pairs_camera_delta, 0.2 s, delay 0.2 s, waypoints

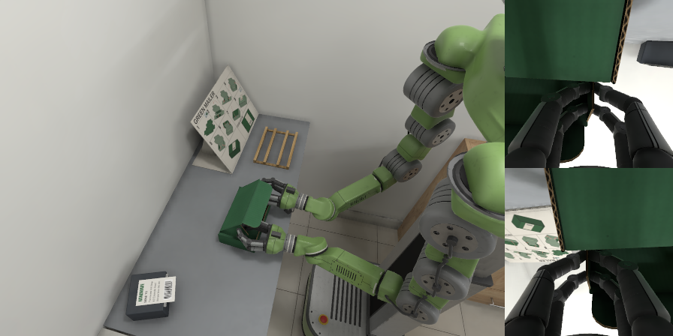R 25 74 1118, -93 -29 24, -38 68 -63, 0, tips 19 -8 146, 18 5 146, -18 6 146, -18 -7 146. L -38 212 1001, -96 -21 17, -27 77 -58, 0, tips 18 10 146, 18 -3 145, -18 -6 146, -18 6 145. Base. Camera 1016, -1 -64 -77

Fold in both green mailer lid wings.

R: position x=+0 y=+4 z=+3 rotation rx=+0.1 ry=-0.1 rz=-0.2 thumb thumb_x=+0 thumb_y=+19 thumb_z=-10 index index_x=+0 index_y=-25 index_z=-15 middle middle_x=+0 middle_y=-27 middle_z=-16 ring ring_x=+0 ring_y=+26 ring_z=-16 | L: position x=+2 y=+4 z=+5 rotation rx=+0.0 ry=+0.0 rz=+0.3 grip=+1 thumb thumb_x=+0 thumb_y=-11 thumb_z=-5 index index_x=+0 index_y=+14 index_z=-8 middle middle_x=+0 middle_y=+15 middle_z=-8 ring ring_x=+0 ring_y=-15 ring_z=-7 | base forward=+0 left=+0 turn_left=+0.0
